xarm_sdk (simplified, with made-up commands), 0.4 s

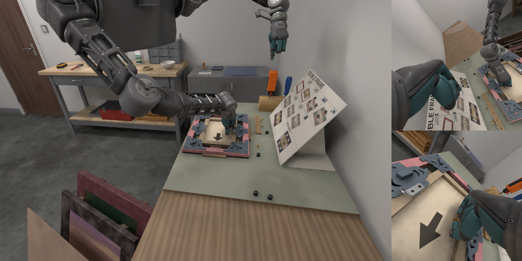R 283 232 864, 12 7 -99, -50 86 0, 11, tips 18 28 106, 18 65 108, 6 43 74, -10 40 66. L 382 400 1194, 0 0 -100, -58 82 0, 0, tips 21 -44 80, 17 -48 125, 6 -44 75, -10 -40 66. Base. Camera 749 -490 1392, -59 62 -52, 74 67 -5
right.set_servo_cartesian([283.4, 232.4, 864.2, -180.0, 7.8, -149.8])
right.set_gripper_position(97)
right.move_thumb(18.0, 28.5, 106.0)
right.move_index(17.8, 65.4, 107.8)
right.move_middle(6.2, 43.4, 74.4)
right.move_ring(-9.9, 40.1, 66.3)
left.set_servo_cartesian([381.7, 399.9, 1194.1, -179.9, -0.4, -144.8])
left.set_gripper_position(0)
left.move_thumb(20.8, -43.8, 80.3)
left.move_index(17.2, -47.8, 124.5)
left.move_middle(6.3, -44.0, 74.7)
left.move_ring(-10.1, -40.0, 66.0)
base.move(0.0, 0.0, 0.0)

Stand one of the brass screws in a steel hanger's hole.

right.set_servo_cartesian([283.5, 232.1, 856.5, -179.9, 7.9, -149.8])
right.set_gripper_position(100)
right.move_thumb(17.8, 27.5, 106.1)
right.move_index(17.5, 65.0, 108.5)
right.move_middle(6.2, 43.5, 74.7)
right.move_ring(-9.9, 40.1, 66.6)
left.set_servo_cartesian([381.8, 399.8, 1193.9, -179.9, -0.4, -144.8])
left.move_thumb(20.7, -44.6, 80.1)
left.move_index(17.1, -47.2, 124.5)
left.move_middle(6.5, -43.6, 75.2)
left.move_ring(-9.6, -39.6, 66.6)
base.move(-0.1, 0.0, 0.0)
